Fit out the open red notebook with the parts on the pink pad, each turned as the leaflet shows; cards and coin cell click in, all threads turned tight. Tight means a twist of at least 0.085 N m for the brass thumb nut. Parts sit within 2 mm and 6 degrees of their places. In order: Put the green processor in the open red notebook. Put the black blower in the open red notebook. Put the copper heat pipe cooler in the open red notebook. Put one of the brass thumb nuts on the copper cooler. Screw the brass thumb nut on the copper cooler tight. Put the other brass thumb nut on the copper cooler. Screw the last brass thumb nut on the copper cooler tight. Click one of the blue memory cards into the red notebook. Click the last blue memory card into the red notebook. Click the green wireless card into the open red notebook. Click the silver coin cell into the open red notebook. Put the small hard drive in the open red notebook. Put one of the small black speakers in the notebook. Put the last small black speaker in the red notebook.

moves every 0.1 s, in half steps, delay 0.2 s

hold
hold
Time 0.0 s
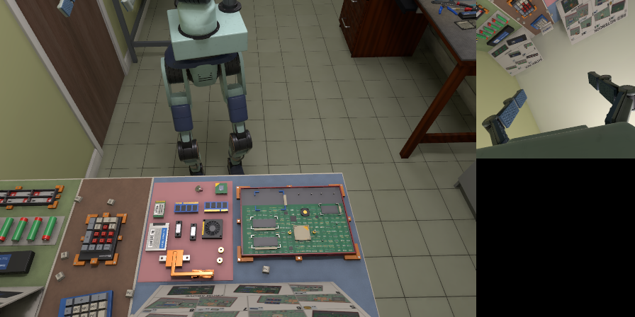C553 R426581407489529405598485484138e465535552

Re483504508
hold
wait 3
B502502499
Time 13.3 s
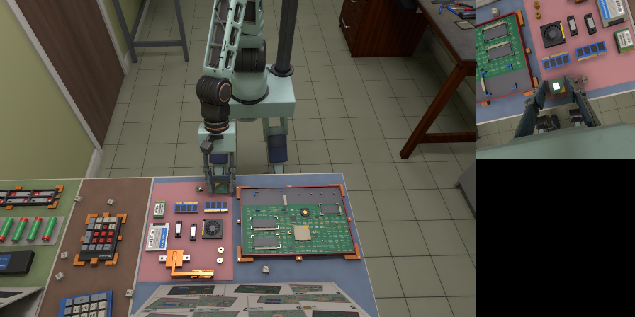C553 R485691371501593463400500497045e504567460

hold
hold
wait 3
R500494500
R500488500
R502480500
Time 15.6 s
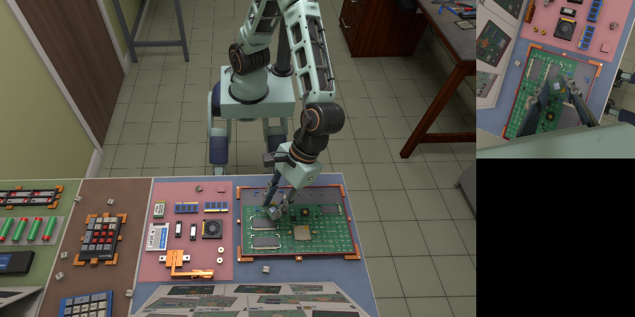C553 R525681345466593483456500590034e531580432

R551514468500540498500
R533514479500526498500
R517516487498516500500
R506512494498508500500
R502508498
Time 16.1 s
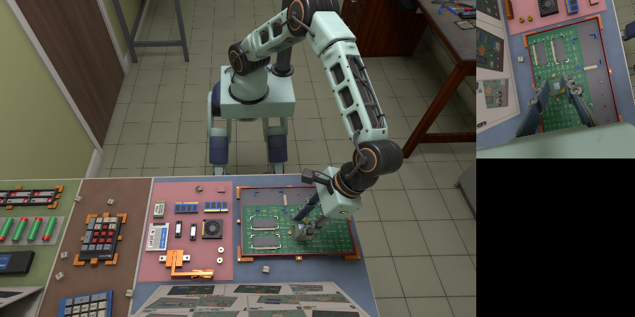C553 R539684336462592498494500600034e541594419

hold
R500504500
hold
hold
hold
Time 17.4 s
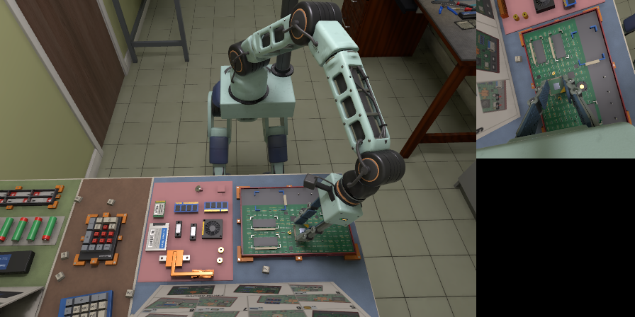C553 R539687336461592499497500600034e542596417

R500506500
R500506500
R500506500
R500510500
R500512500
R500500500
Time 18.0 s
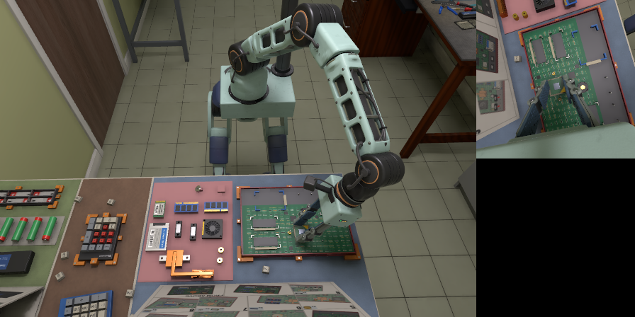C553 R539688336461592499497500600034e542596417

hold
hold
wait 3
R500502500500500500510
R500502500500502500506
hold
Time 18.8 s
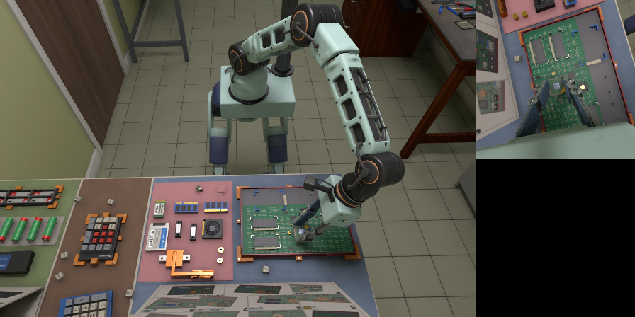C553 R539688336461592499497500600034e542596417

R500500500500500500500
hold
R500494500
R500488500
R496480500500496500500
R488476501500490500500
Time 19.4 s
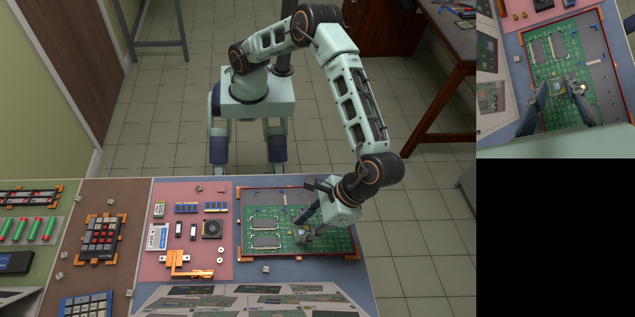C553 R539688336461592499498500600040e542596417

R474474501500480500500
R458476504500468502504
R440480505500456502500
R426486505498446502504
R414494506498438502500
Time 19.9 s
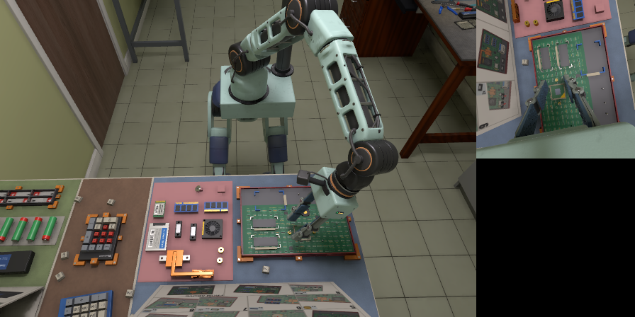C553 R532681336461592492478500598044e536587424

R408498508498430502504
R406498508498428502500
R408498508498428502503
R410500506498430502500
R414500506498434502500
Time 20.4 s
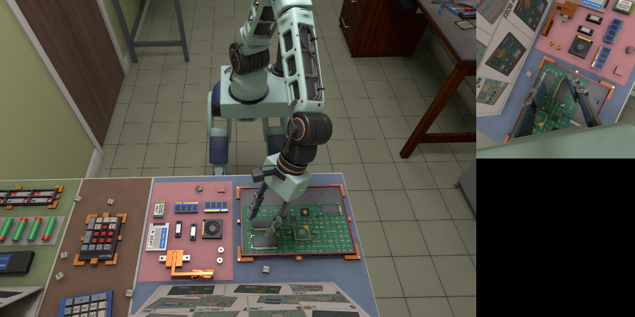C553 R508680338472591469425500566053e517574438

R420502505498440502500
R428506505498444502504
R440512505500454502500
R452516504500464502500
R470520501500476500500
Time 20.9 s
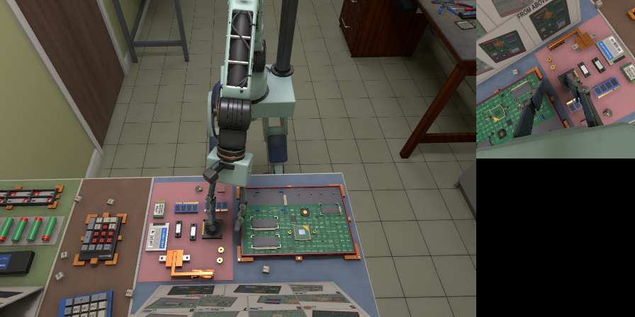C553 R486681339494590457401500515058e500571443

R484520501500488500500
R494514500
R500510502500498500500
R500506502
R500504500
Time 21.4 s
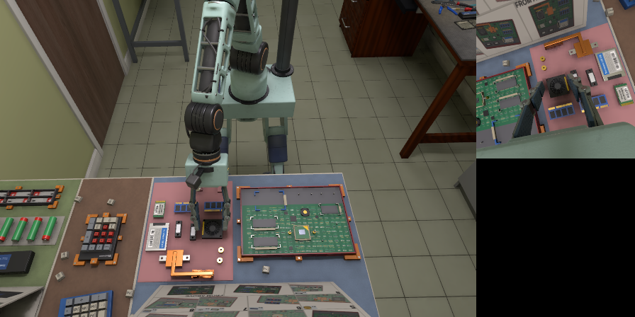C553 R481686340500590457400500500058e495573441

hold
hold
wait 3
R500504500
R500510500
R498518500498500502500
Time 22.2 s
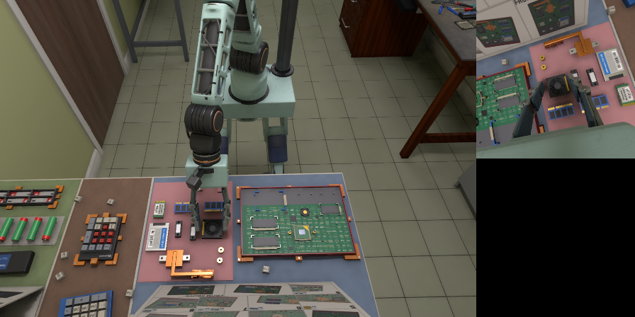C553 R481687340501590457400500499058e495573441

R498520498
R500518500
R500516500
R500510500
R500504500
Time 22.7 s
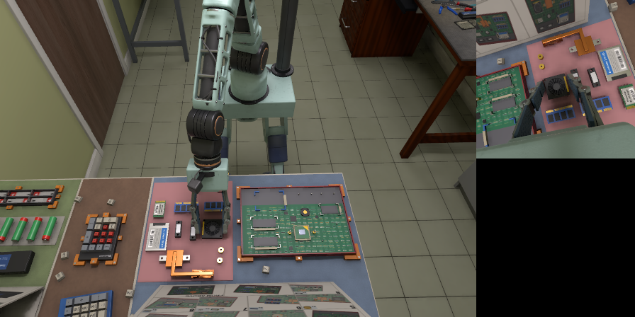C553 R481691339500590456400499499058e494574439

hold
R500500500
hold
R500500500500500500486
hold
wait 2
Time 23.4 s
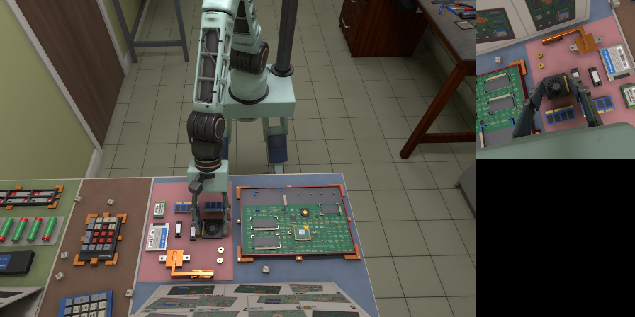C553 R481692340500590456400499499053e494574438

hold
hold
R500494500
R500488500
R500478500
R502470500500498500500
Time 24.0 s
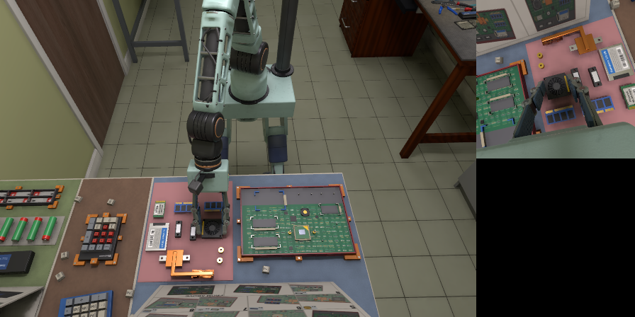C553 R481691340500590456400499499053e494574439

R514464499500492500500
R530464499500482500500
R552470498500470502500
R574476495500458500500
R596486494500444500500
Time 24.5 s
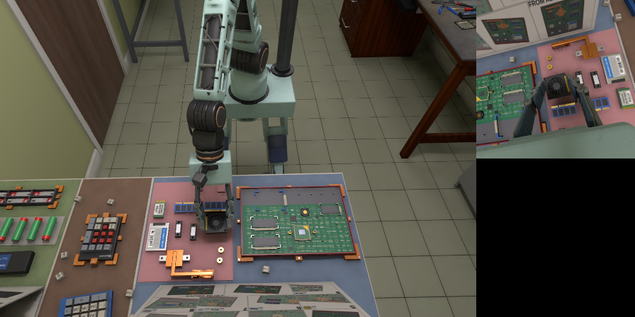C553 R487682339505590456401499486053e495572444

R610496493502434500500
R618500493502430500500
R624502493500428498500
R626502493500426498500
R624500493500428500500
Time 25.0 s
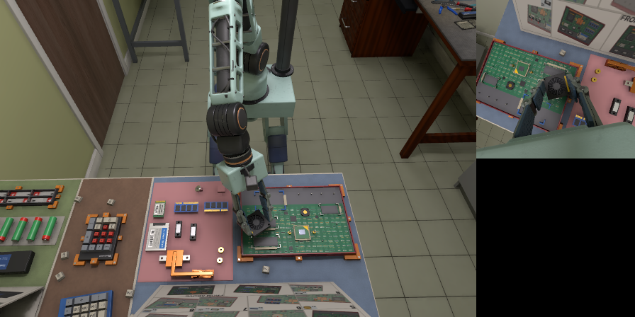C553 R517680338529590468427499432053e493574438

R620500495500430500500
R616504495500432498500
R602508494500440498500
R582512494500452500500
R558514497500466500500
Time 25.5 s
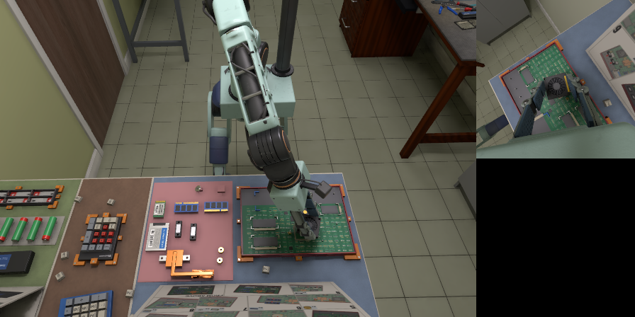C553 R548681336542590492483500401053e493585420

R540516498500476498500
R520514499500488498500
R506512500
R500506500
hold
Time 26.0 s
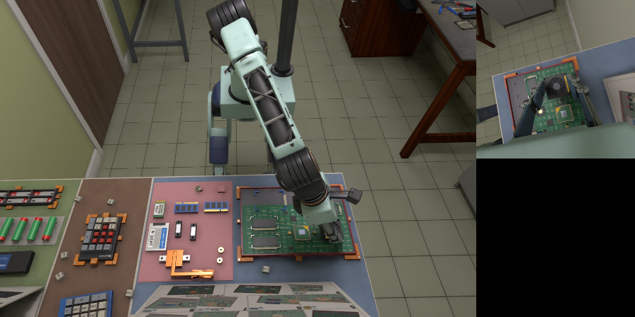C553 R558685336544590501503500400053e496591412

hold
R500502500
hold
hold
hold
hold
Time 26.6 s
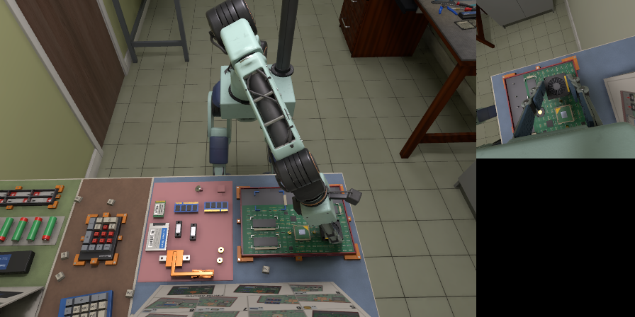C553 R558685336544590501502500400053e495592412

R500502500
R500504500
R500506500
R502508502500498498500
R502508502
R500506500500500500500
R500506500
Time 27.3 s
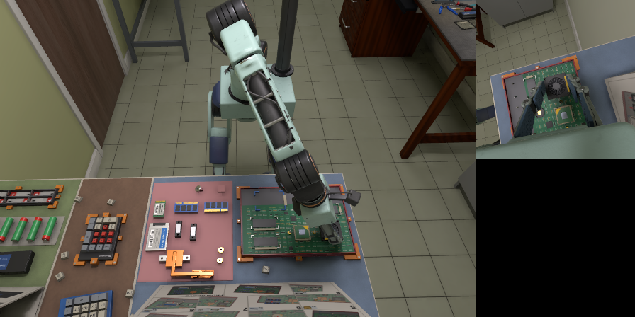C553 R558687336544590501503500400053e495592411

R500506500
R500506500
R500506500
R500506500
R500506500
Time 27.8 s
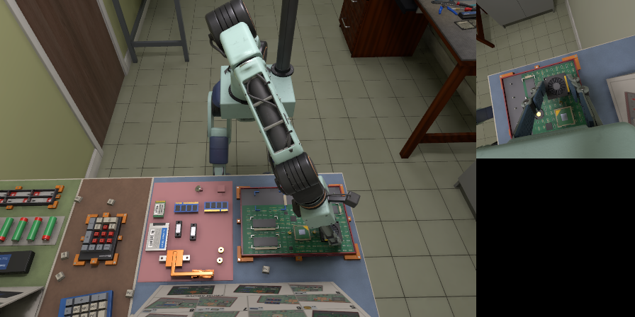C553 R558689336544590501503500400053e495593411

R500508500
R500510500
R500500500
hold
hold
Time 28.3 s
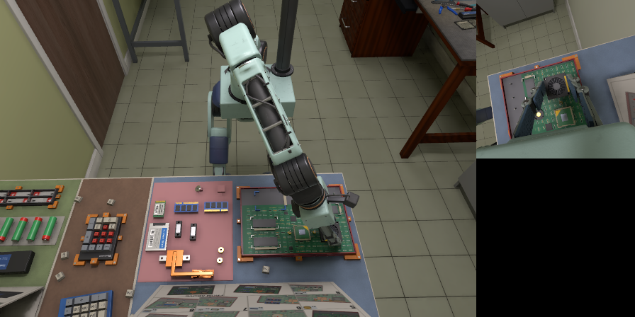C553 R558689336545590501503500400053e495593411

hold
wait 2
R500502500500500500510
R500502500500500500506
hold
hold
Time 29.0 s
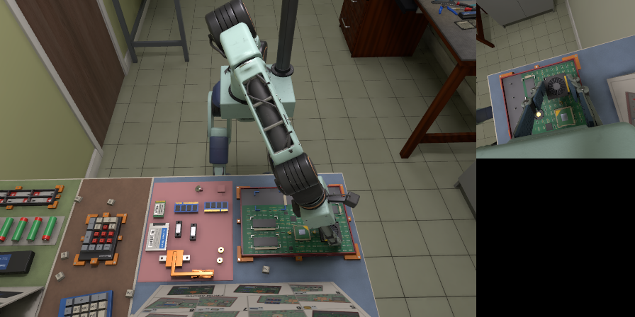C553 R558689336544590501503500400059e495593411

R500498500
R500492500
R498486498
R496480498500504500500
R488478499500512500500
R476476495500524498500
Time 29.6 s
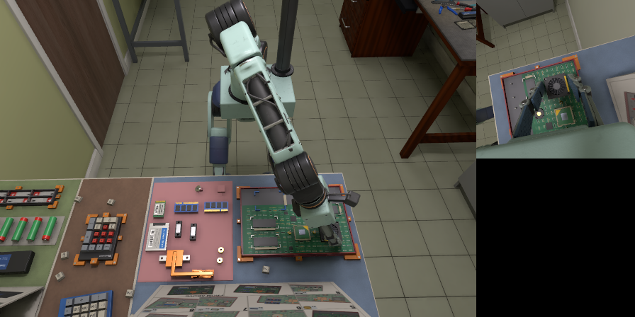C553 R558687336544590501502500400059e495592412

R462476490500536496503
R445482488500550496503
R435490487498560496500
R425496483498568496500
R421498481498574496500
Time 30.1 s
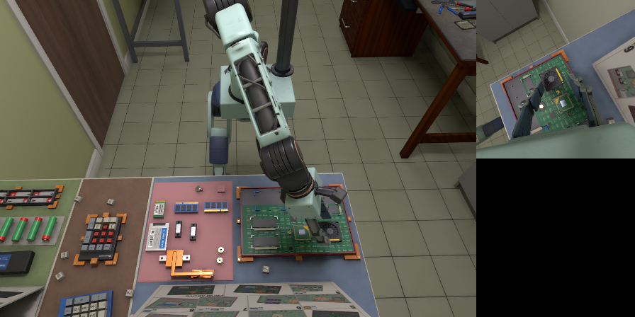C553 R548681334544589486469500405062e493583423

R419500481498576496500
R419498481498574498503
R417500482498574498500
R419500481496574498500
R419500483496576498500
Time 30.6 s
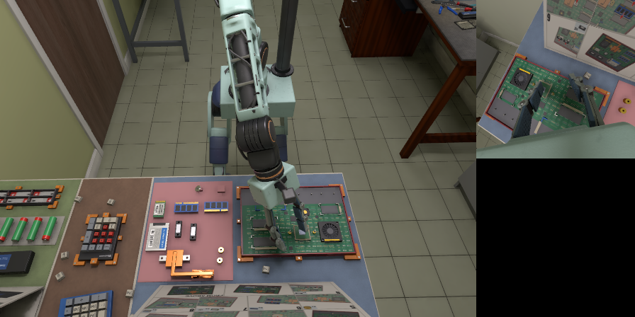C553 R526681329527587458416500447065e498575434

R421500483496576500503
R419500483496576502500
R419500483496574502500
R419500481496574502500
R419500481496576502503
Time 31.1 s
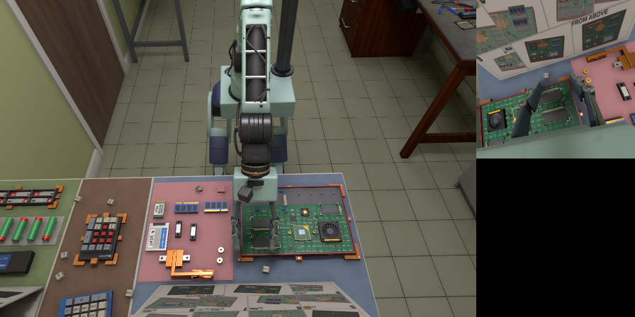C553 R504681324493585448401501515068e514575435

R417500484496578504500
R419500485498576506500
R419500483498576506500
R421502483498574506500
R423504485498570506500
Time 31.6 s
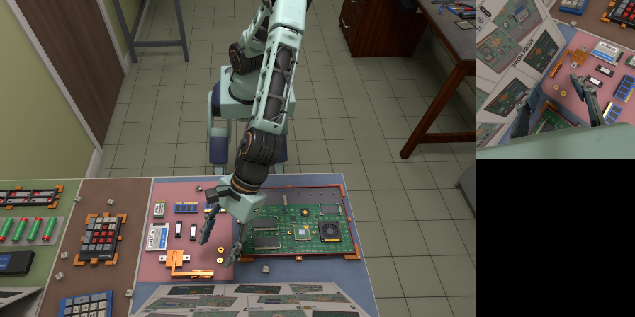C553 R481681319458583463435501576071e531588421

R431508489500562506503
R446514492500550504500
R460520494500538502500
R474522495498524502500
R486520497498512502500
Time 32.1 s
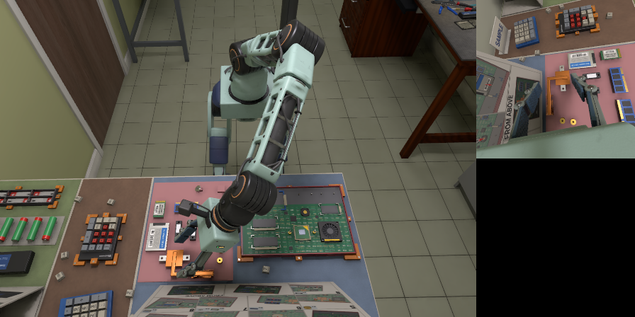C553 R464683316441581493488500599074e530608402

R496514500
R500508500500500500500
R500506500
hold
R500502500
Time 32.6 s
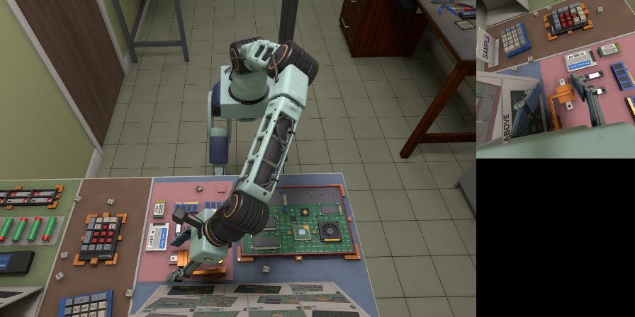C553 R461687316440580498497500600074e529612399

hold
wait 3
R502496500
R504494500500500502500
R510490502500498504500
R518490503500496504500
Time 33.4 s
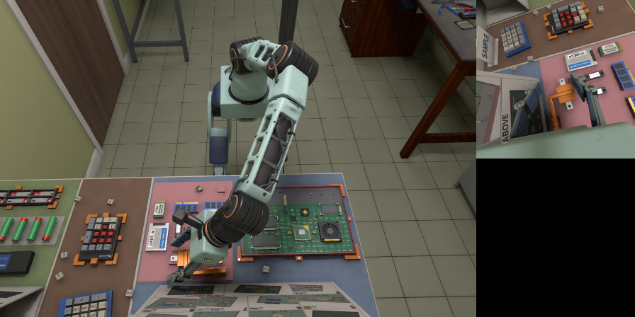C553 R461687316440580498497500600074e530611399

R522492503500496506500
R522496503500496506500
R522502503500498506500
R518504503500498506500
R512508501
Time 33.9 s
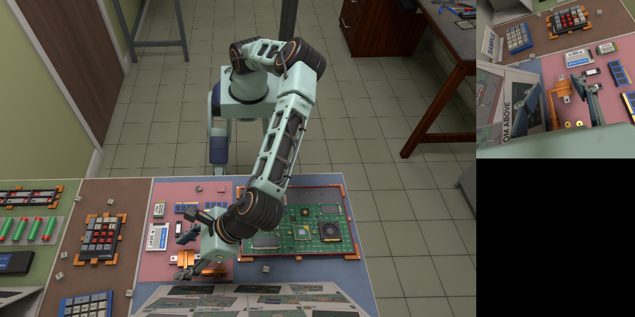C553 R466685316436577496493500600074e535610402

R506508502
R500506502500500500500
R500504500
hold
hold
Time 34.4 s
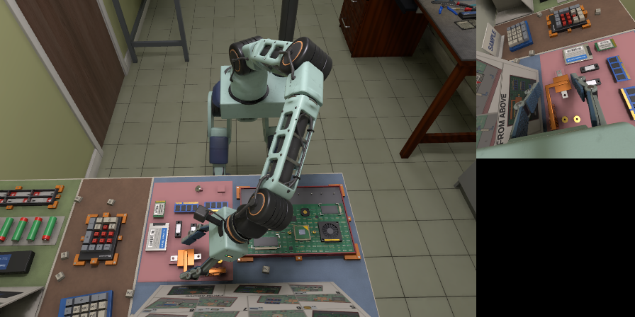C553 R468687317435576495492500600074e537611402

R500502500
hold
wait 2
R500502500
R500506500
R500512500
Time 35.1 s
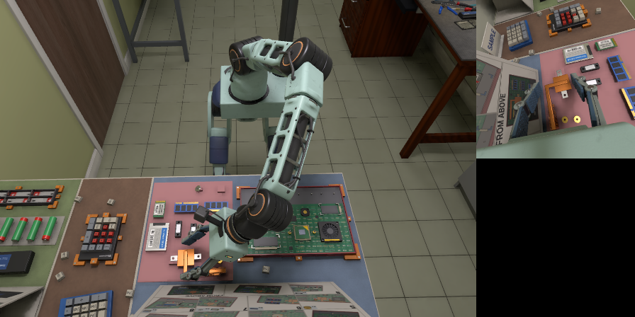C553 R469687317435576495492500600074e537611402

R500516502
R500516502
R500514500
hold
R500504500
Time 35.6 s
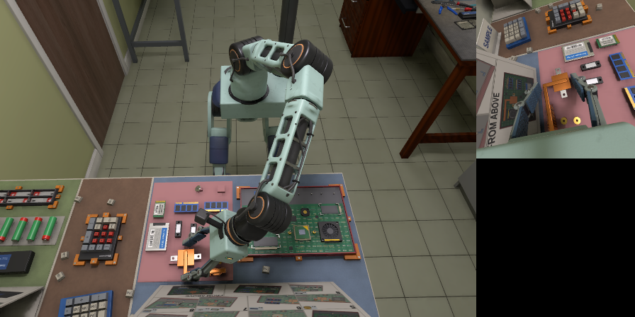C553 R468691317435576495492500600074e538613401

hold
hold
hold
R500500500500500500483
hold
hold
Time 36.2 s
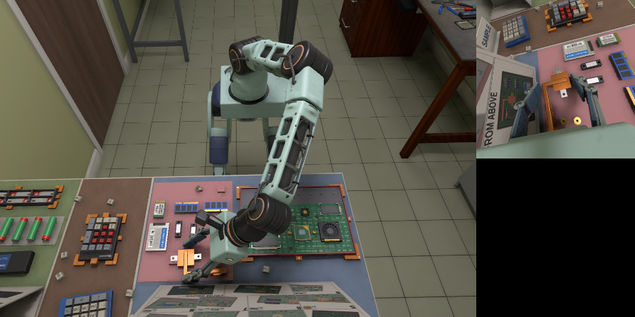C553 R469691317435576495492500600072e538613401

hold
hold
hold
R500494500
R500488500
R500476500
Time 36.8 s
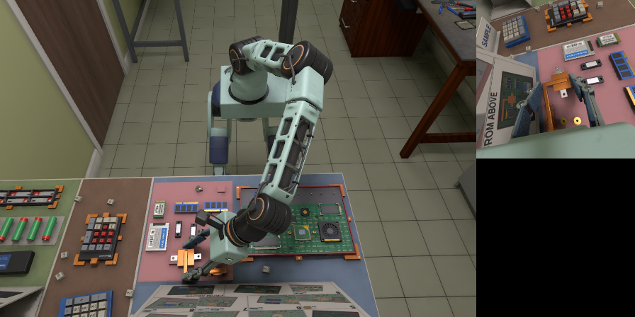C553 R469691317435576495492500600066e538613401

R504470502
R516464503
R530464505
R550470510
R567478515500502500500
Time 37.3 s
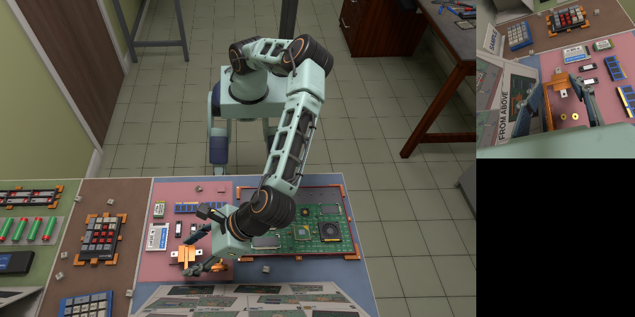C553 R472683318435576495492500600066e539609404

R589486518
R607494521502504500500
R613500523
R617502523
R617500523500502500500
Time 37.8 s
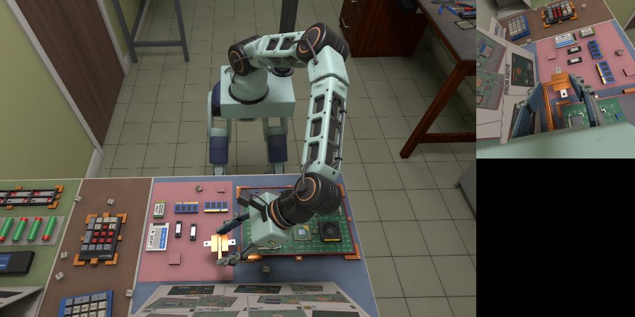C553 R497680323435575496494500600066e550608411

R617500523500504500500
R615502523e541524516
R613504523502502498500e539526514
R597506520502502498500
R581510517
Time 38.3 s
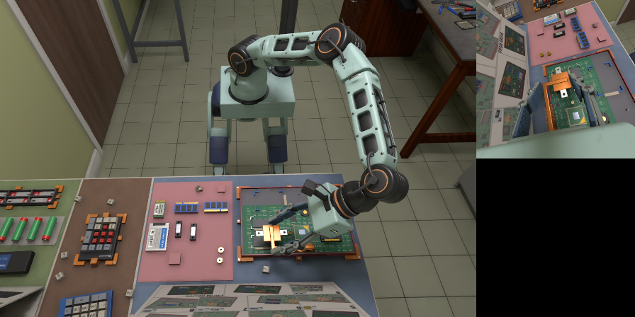C553 R529680330434575497496500600066e561612417

R559512511500502500500
R540512508500502500500
R520512505
R506510502
R500506500
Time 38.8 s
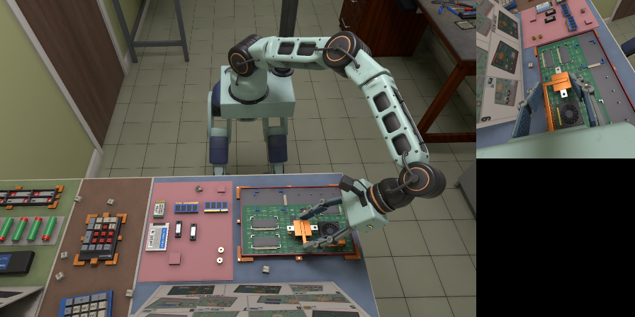C553 R543683333434575499497500600066e566617418

hold
hold
R500500500
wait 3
R500502498
R500504498
R500506500
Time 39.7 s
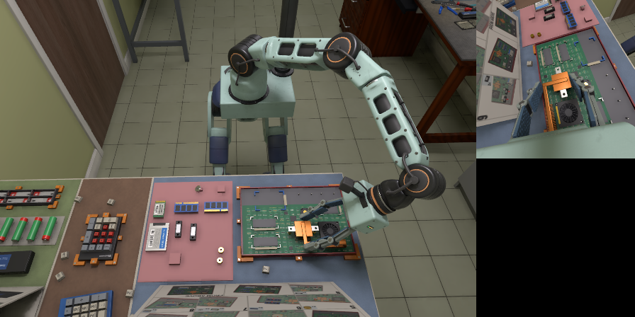C553 R543684333435576499497500600066e566618418

R500506500498500500500
R500506500
R500506500
R500506500
R500506500
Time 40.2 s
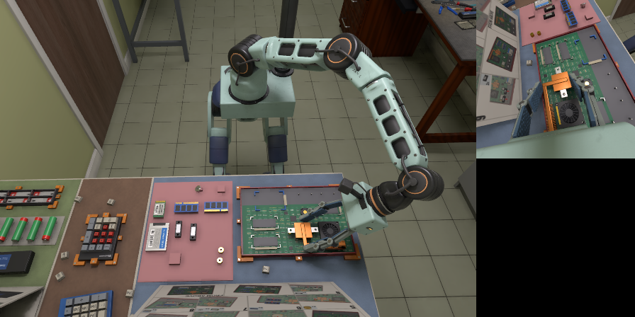C553 R543686333434575498498501600066e566618418

R500506500
R500506500
R500506500
R500506500
R502506500
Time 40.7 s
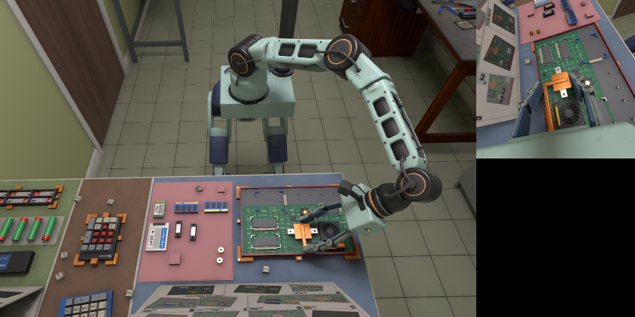C553 R543687333434575498498500600066e566619418

R502506500
R500506500
R500508500
R500510500
R500500500
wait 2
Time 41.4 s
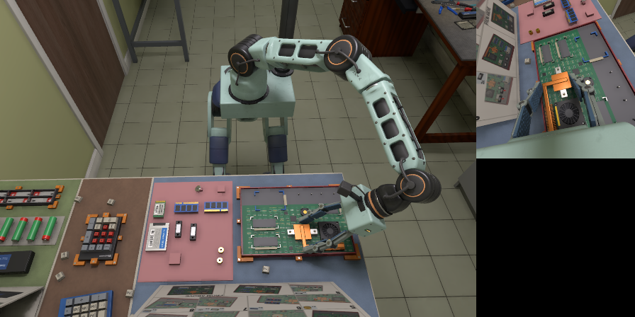C553 R543688333434575498498501600066e567619418

hold
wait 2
R500500498500500500510
R500500498500500500506
hold
hold
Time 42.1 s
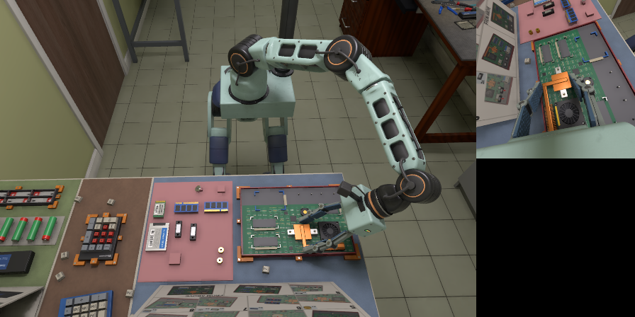C553 R543688333434575498497500600073e566619417

hold
R500494500
R498488500
R494482500500498498500
R486478499500492494494
R470474495501484488500
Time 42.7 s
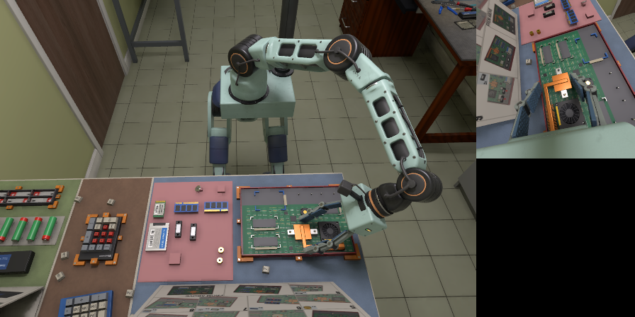C553 R543686333435576498497500600072e566618418

R452476492503474484486
R432482491503464476500
R415488490507454470488
R399492486511446466500
R393498485517442465485
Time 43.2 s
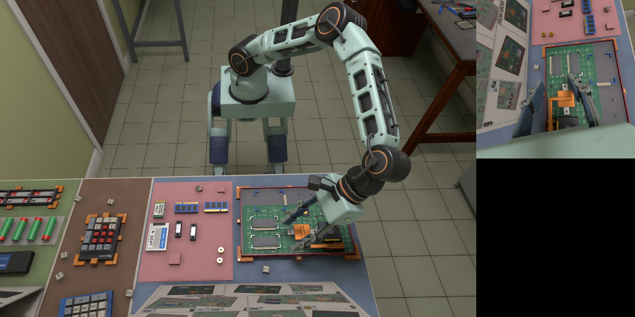C553 R527681330453587485469500595053e553596425

R389498485520440465500
R393500485523442469488
R401504486523446473500
R415510490523454479493
R434514493519464485500
